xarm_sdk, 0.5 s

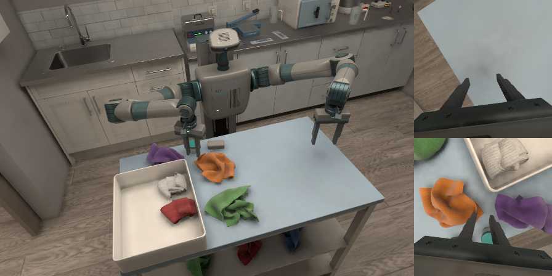R 482 -286 904, 0 0 -100, -55 -83 1, 37. L 628 288 930, 0 0 -100, -32 -95 0, 80. Base. Camera 1363 -387 1761, -74 14 -66, 25 96 -7
right.set_servo_cartesian([482.0, -285.9, 904.2, 179.7, 0.1, -33.6])
right.set_gripper_position(249)
left.set_servo_cartesian([628.1, 288.2, 929.6, 179.8, 0.0, -18.5])
left.set_gripper_position(532)
base.move(0.0, 0.0, 0.0)

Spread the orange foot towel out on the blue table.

right.set_servo_cartesian([476.6, -290.1, 888.3, 180.0, 0.2, -33.1])
right.set_gripper_position(176)
left.set_servo_cartesian([628.1, 288.3, 929.6, 179.7, 0.0, -18.5])
base.move(0.0, 0.1, 0.0)
